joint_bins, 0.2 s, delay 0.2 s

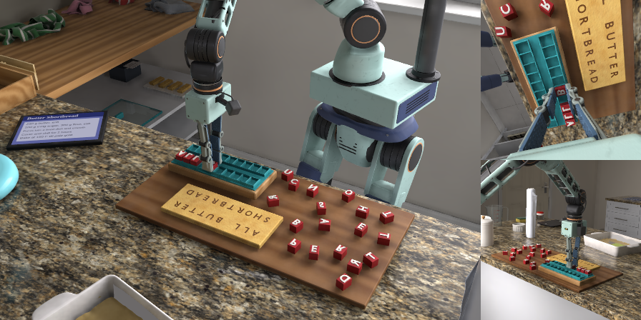R joints 48 44 55 104 -44 56 -76, 512 -66 67, 0 0 -100, 98 22 0, 23. Torso joints 417. Base. Camera 1244 753 785, -59 -59 -55, -70 72 -2

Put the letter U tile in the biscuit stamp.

128 128 128 128 128 128 128 64 128 128 128 128
